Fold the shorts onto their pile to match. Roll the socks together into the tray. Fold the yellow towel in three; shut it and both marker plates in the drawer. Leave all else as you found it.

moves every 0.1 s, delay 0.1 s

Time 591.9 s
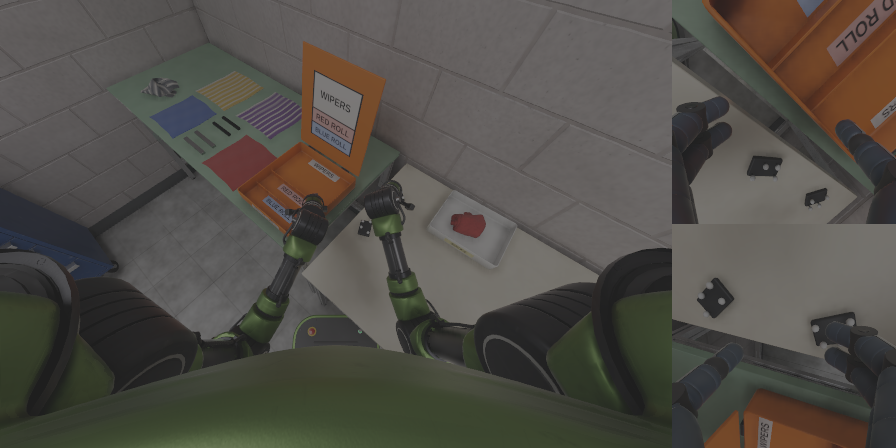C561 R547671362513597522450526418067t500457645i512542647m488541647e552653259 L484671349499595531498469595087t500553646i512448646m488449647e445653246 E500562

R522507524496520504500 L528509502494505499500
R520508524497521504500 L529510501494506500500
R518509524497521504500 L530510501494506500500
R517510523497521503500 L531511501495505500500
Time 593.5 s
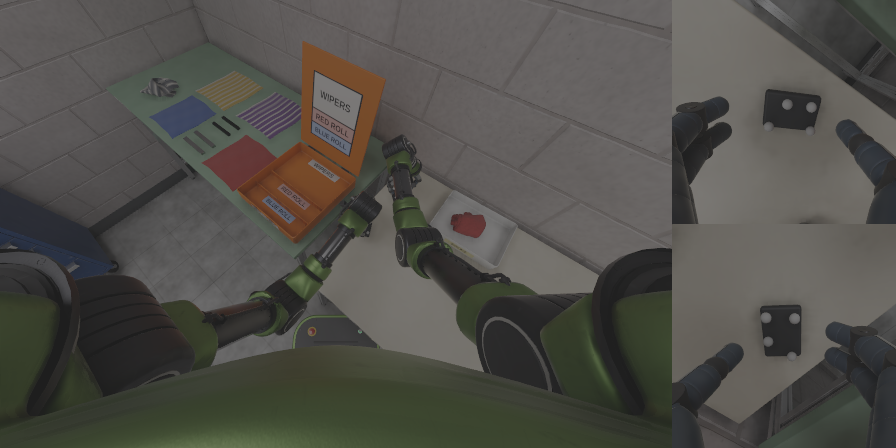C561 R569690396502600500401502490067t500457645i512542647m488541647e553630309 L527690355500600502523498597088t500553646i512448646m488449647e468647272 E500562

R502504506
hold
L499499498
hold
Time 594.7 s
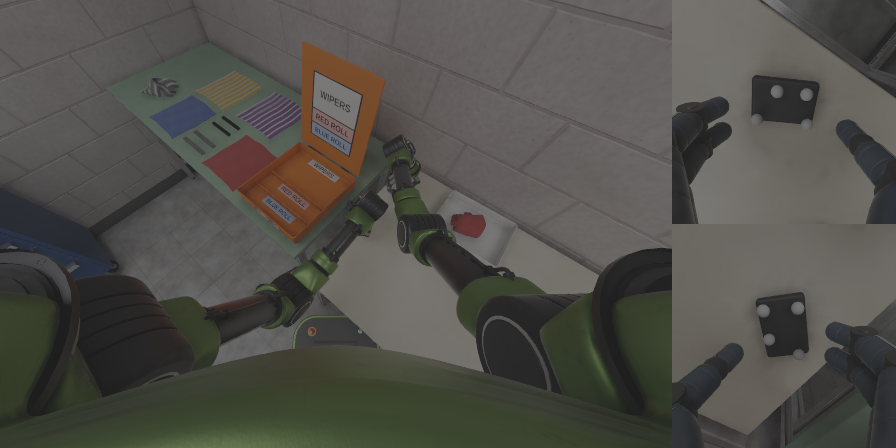C561 R569695398500600500400500495067t500457645i512542647m488541647e553627312 L530696357500600500525500597088t500553646i512448646m488449647e469646274 E500562

R498515498 L499515500
R499515499 L499515500
R499513499 L499514499
R500512499 L499513499
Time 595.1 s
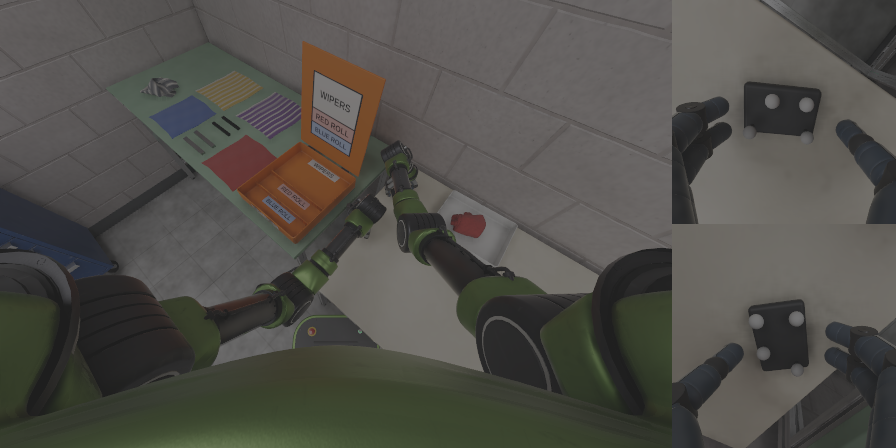C561 R568701398500600499400500495067t500457645i512542647m488541647e553626313 L530701357500600500525500597088t500553646i512448646m488449647e469646274 E500562

R500508499 L500510499
hold
R499501498
L499499499
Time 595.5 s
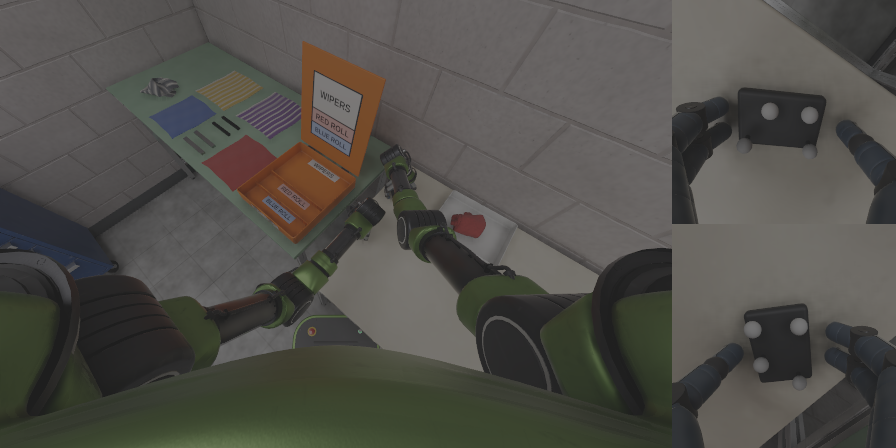C561 R568704398500600500400500495067t500457645i512542647m488541647e553625313 L530705357500600500525500597088t500553646i512448646m488449647e470645274 E500562

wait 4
R499498499
hold
hold
hold
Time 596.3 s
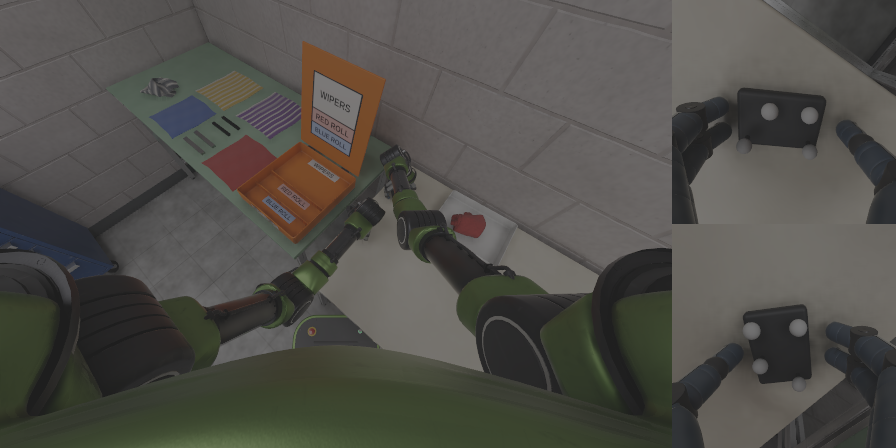C561 R568704398500600500400500495067t500457645i512542647m488541647e553626313 L530704357500600500525500597088t500553646i512448646m488449647e469646274 E500562

R499499498 L499500499
R499500498
R500501498 L499501499
R500501499
R500501499 L500501499
hold
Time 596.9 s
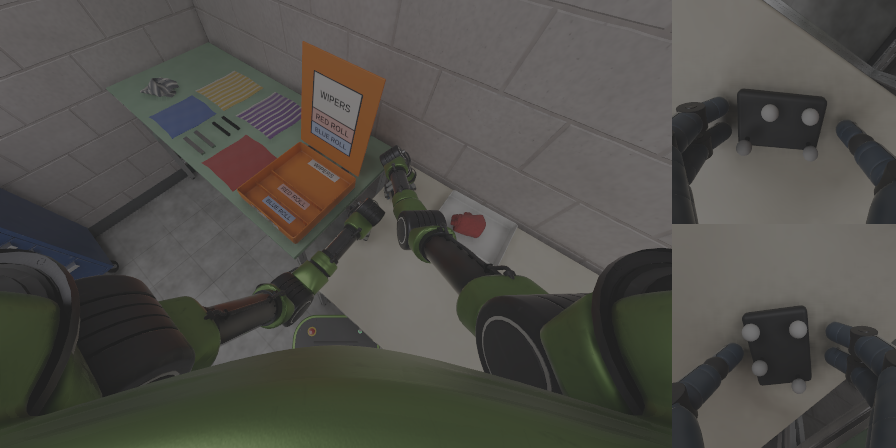C561 R568705398500600500400500495067t500457645i512542647m488542647e553625314 L530705357500600500525500597088t500553646i512448646m488449647e469646274 E500562

R499501498
L499501499
Rm500501500 Lm500499500
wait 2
Rt500505500i500495500m500495500 L499500499t500496500i500505500m500505500
hold
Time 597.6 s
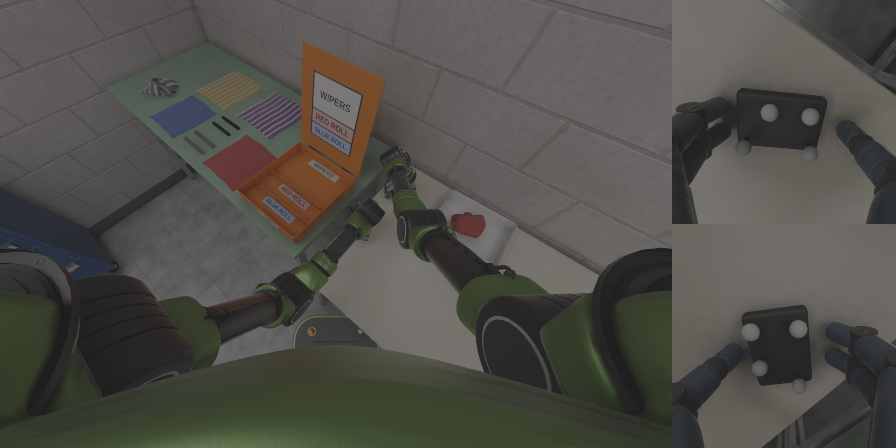C561 R568705398499600500400499495064t500459645i512541647m488540646e553625314 L530705357500600500525500597085t500551646i512450646m488450647e470645275 E500562

Rt500505500 Li500505500
Rt500505500i500495500m500495500 Lt500496500i500505500m500505500
Rt500505500i500495500m500495500 Lt500496500i500505500m500505500
Rt500505500i500495500m500495500 Lt500496500i500505500m500505500
Rt500505500i500495500m500495500 Lt500496500i500505500m500505500
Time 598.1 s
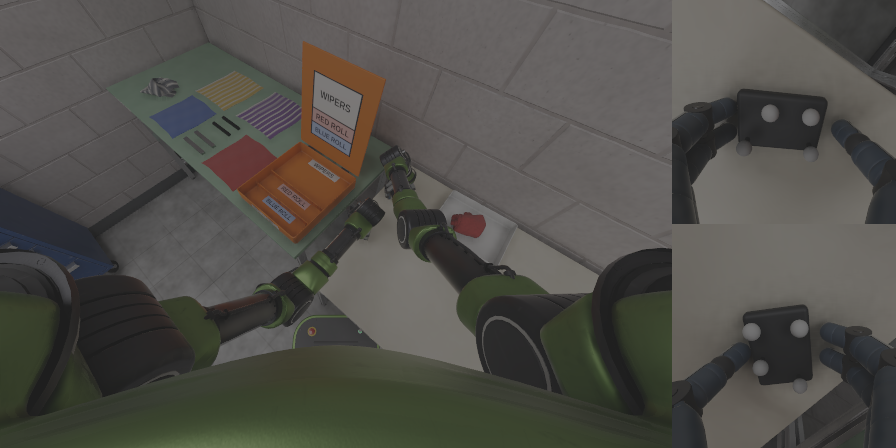C561 R568705398500600500400500495054t500465645i512536646m488536646e553625314 L530705357500600500525500597076t500548646i512455646m488454646e470646275 E500562

Rt500505500i500495500m500495500 Lt500495500i500505500m500505500
Rt500505500i500495500m500495500 Li500505500m500505500
Rt500499500i500495500m500500501 Lt500495500i500505500m500505500
R500500498t500502500i500498500m500498500 Lt500500499i500501500m500505500
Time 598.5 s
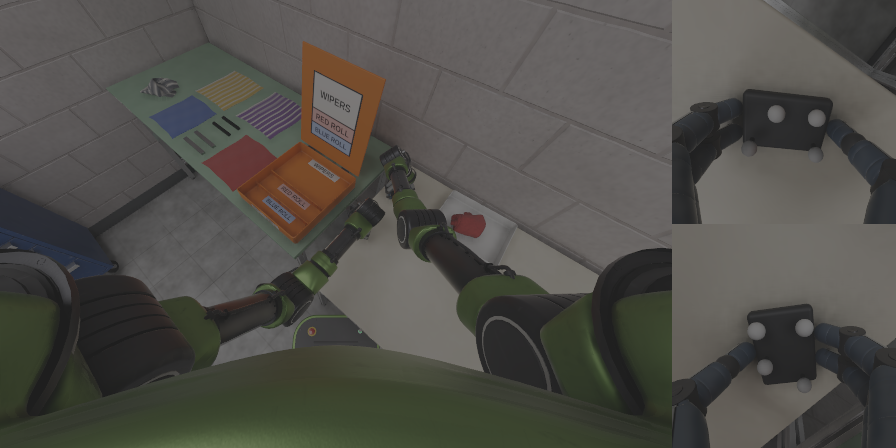C561 R568705398500600500400500495048t500467645i512531647m488533647e553625314 L530705357500600500525500597068t500544645i512460646m488459646e470646275 E500562

Rt500510498i500494499m500493499 Lt500496500i500503500m500503500
Rt500517496i500490498m500488498 Lt500489499i500508500m500508500
Rt500518495i500487497m500486497 Lt500481498i500513499m500513499
Rt500517495i500485497m500485497 Lt500481497i500514498m500514498
R499501498m500484497 Lt500481497i500516498m500516498
L500499500
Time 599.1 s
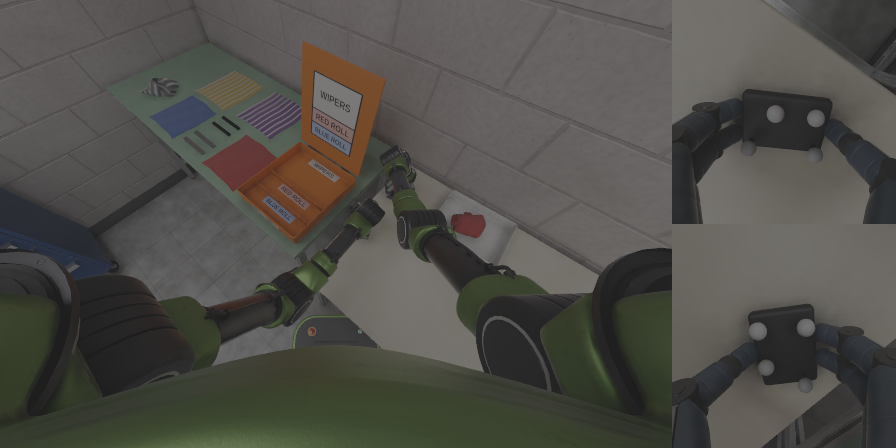C561 R568705398500600500400500495044t500470645i512531647m488532647e553625314 L530705357500600499525501597065t500541645i512460646m488460646e470645275 E500562

hold
R500500498 L500500500
hold
L499500499
hold
R500501498
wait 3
R500498498 L499498499
R500495498 L499495499
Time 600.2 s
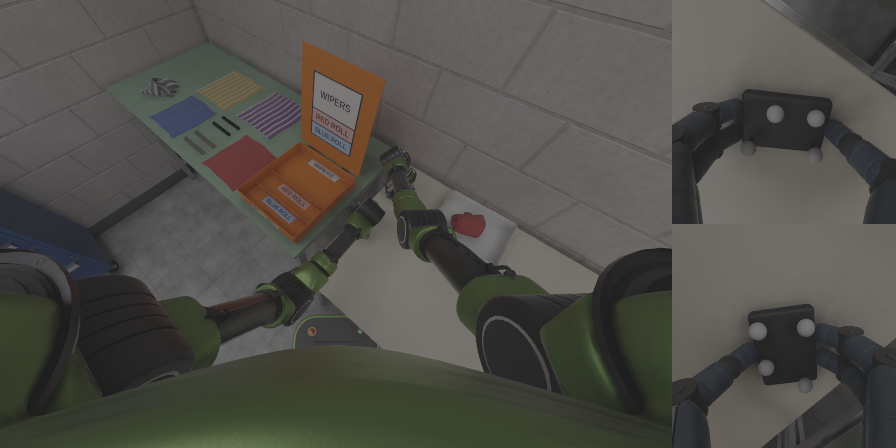C561 R568705398499600500400499495044t500470645i512531647m488532647e553625314 L530705357500600499525501597065t500541645i512460646m488460646e470645275 E500562

R499492498 L500492499
R499489499 L500490499
R499489499 L500489499
R499489499 L499489499
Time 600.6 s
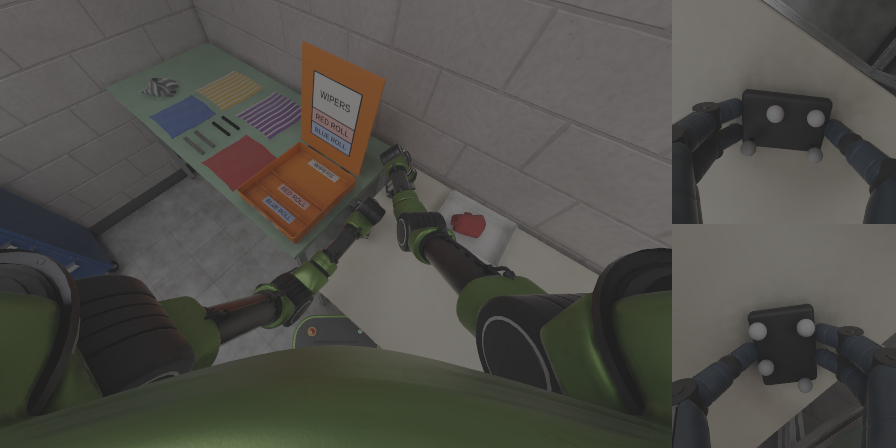C561 R568702398500600500400500495044t500470645i512531647m488532647e553627312 L530702357500600500525500597065t500541645i512460646m488460646e469646274 E500562

R499490499 L499490500
R499491499 L499492500
R499494499
L500497499
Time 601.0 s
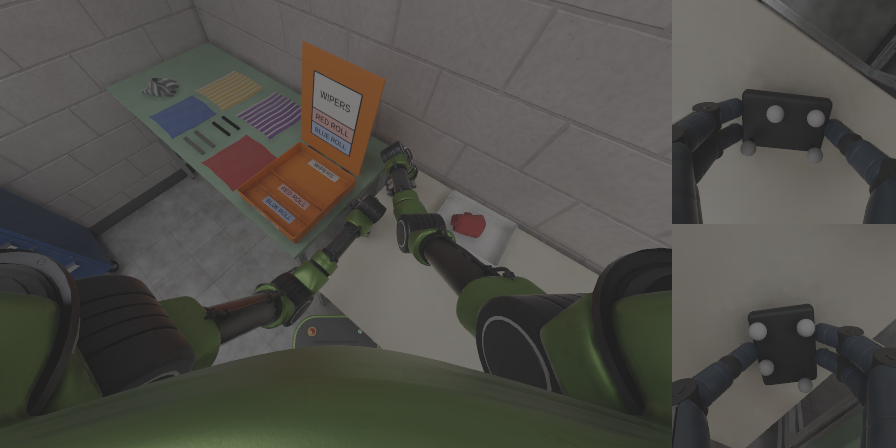C561 R568700398500600500400500495044t500470645i512531647m488532647e553627312 L530699357500600500525500597065t500541645i512460646m488460646e469646274 E500562

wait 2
L499499499
R500497498500499500500 L498498499
R501491493500498500500 L492492497500499500500
R501484487500496500500 L486485495500497500500
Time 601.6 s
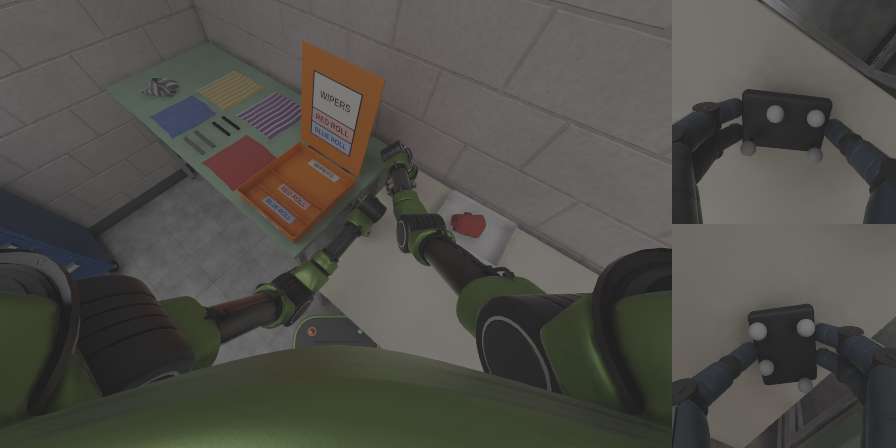C561 R568699398500600500400500494044t500470645i512531647m488532647e553628311 L530699357500600500525500597065t500541645i512460646m488460646e469646274 E500562

R501481483501495500500 L481481494501496500500
R499481480501493500500 L479481494501496500500
R498483478500490500500 L477484495500496500500
R496485477500487500500 L477485496500495500500
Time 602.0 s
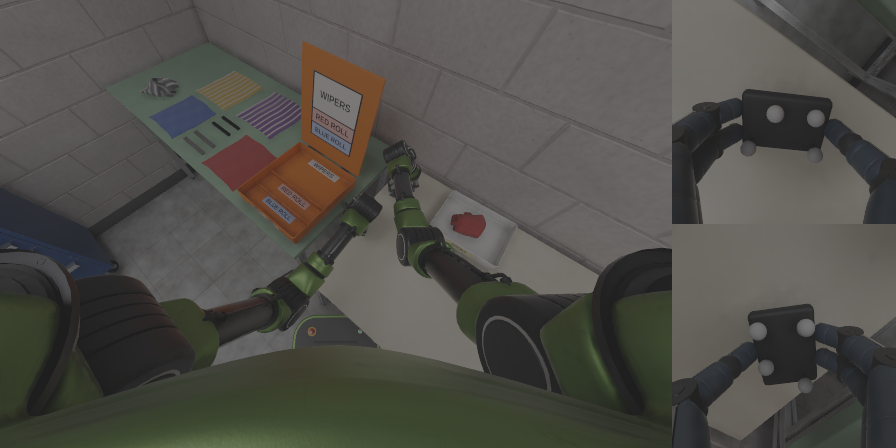C561 R569693392500600501401500487044t500470645i512531647m488532647e554636301 L524693355500600501521499598065t500541645i512460646m488460646e465648271 E500562

R494486475500484500500 L476487496500495500500
R492487472500483500500 L475487497500495500500
R491486469500482500500 L473487497500495500500
R489487467500482500500 L473487497500494500500
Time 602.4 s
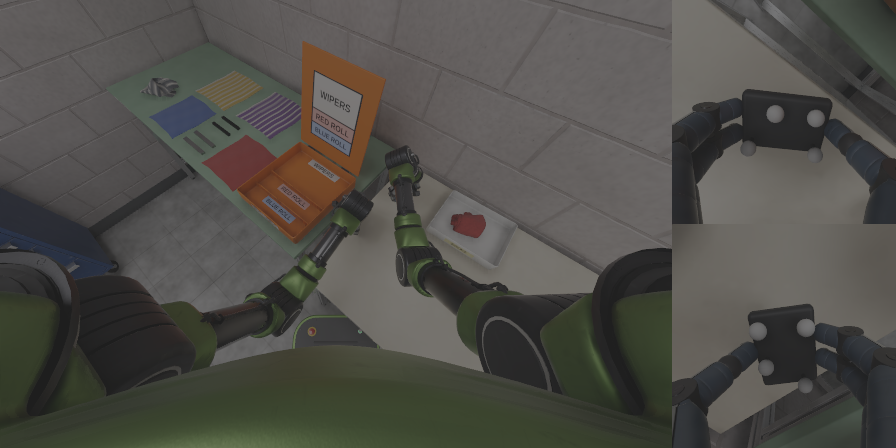C561 R567688383500600501405500468044t500470645i512531647m488532647e553643289 L515688354500600500515499599065t500541645i512460646m488460646e461649268 E500562

R486488465500481500500 L472488497500494500500
R484489465499480500500 L471489497499494500500
R482490467499479500500 L472489497500494500500
R480490470500479500500 L472490496500494501500
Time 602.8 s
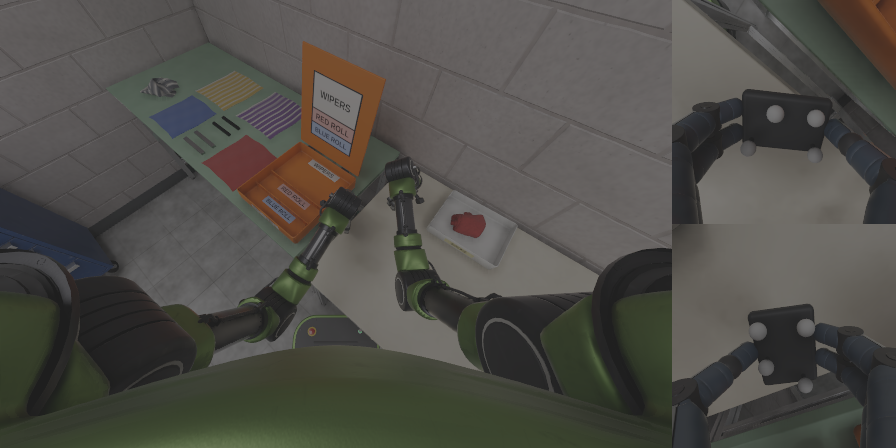C561 R562684371500600500416500446044t500470645i512531647m488532647e553649276 L505684354501600500507500600065t500541645i512460646m488460646e457651266 E500562

R478491472500479500500 L473491495500495501500
R476491473500480500500 L473491494500496501500
R475491475500480500500 L474492494500496500500
R474492477500480500500 L474492494500496500500
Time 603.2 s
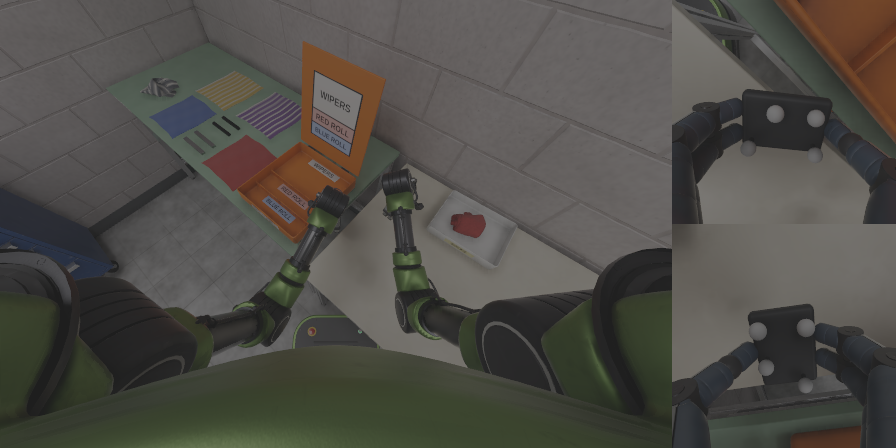C561 R554681361500600500432500427044t500470645i512531647m488532647e553652265 L496681352500600500501500600065t500541645i512460646m488460646e454652262 E500562

R474492479500480500500 L476493494500496500500
R474493481500481500500 L477493493500497500500
R473494483500482501500 L478493494500497500500
R473494485500482501500 L479494493500497501500
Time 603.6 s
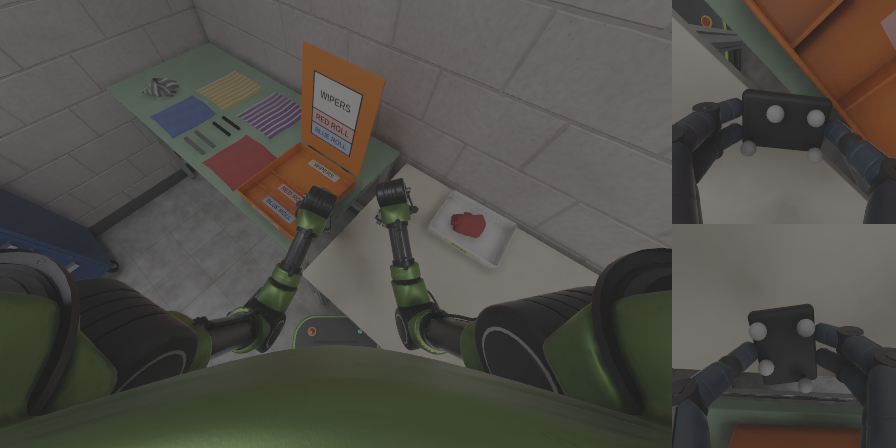C561 R545678354500600501452501412044t500470645i512531647m488532647e553653258 L487679350501600501497500600065t500541645i512460646m488460646e451652259 E500562

R473495486500483500500 L481495494500497501500
R473495487500484500500 L482496494500497500500
R473496488500485500500 L483496494500497500500
R473497489500485501500 L483496493500497500500
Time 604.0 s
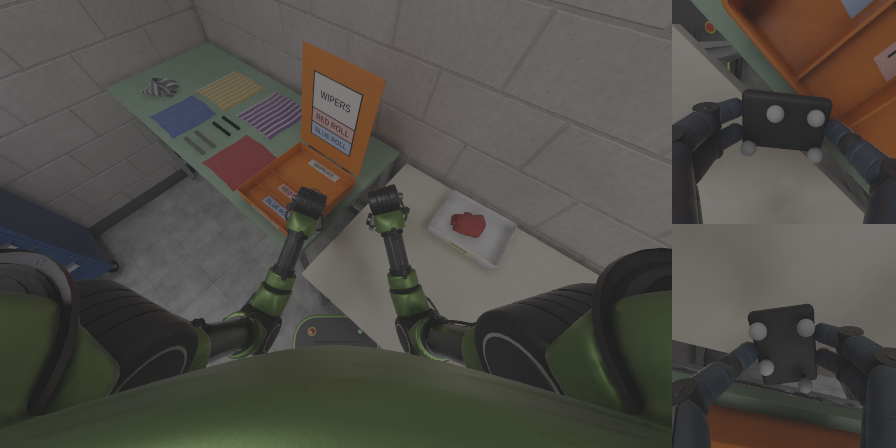C561 R535677349500600501471501404044t500470645i512531647m488532647e553653255 L480677348501600500493500600065t500541645i512460646m488460646e449653256 E500562

R474497491500486501500 L484497493500497501500
R475497492500487501500 L486498493
R483498495500491500500 L491499495
L496499498500499500500
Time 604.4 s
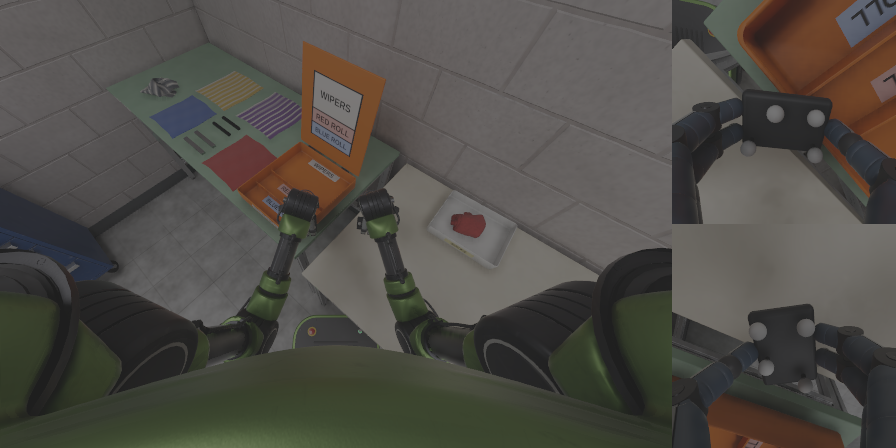C561 R525676346500600501489501401044t500470645i512531647m488532647e553653254 L474676346500600500490500599065t500541645i512460646m488460646e448653254 E500562

hold
hold
hold
hold
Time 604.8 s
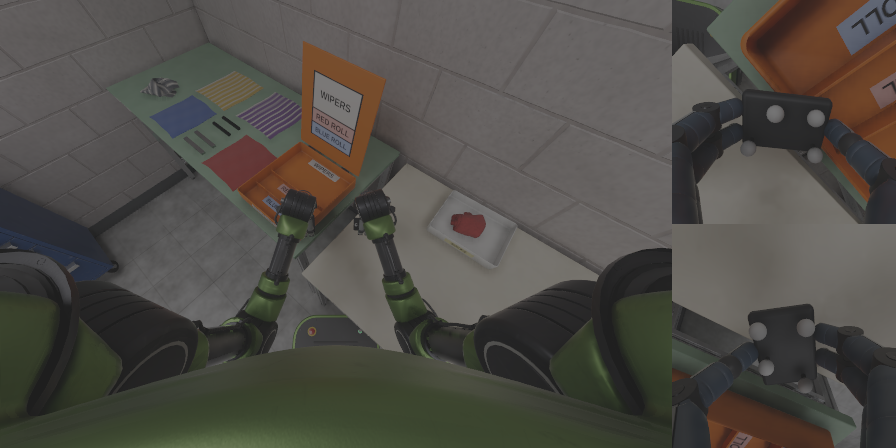C561 R525676346500600500491500400044t500470645i512531647m488532647e553653254 L474676346500600500489500599065t500541645i512460646m488460646e448653254 E500562

hold
hold
R500500499 L500499499
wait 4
B497499498
B492496495
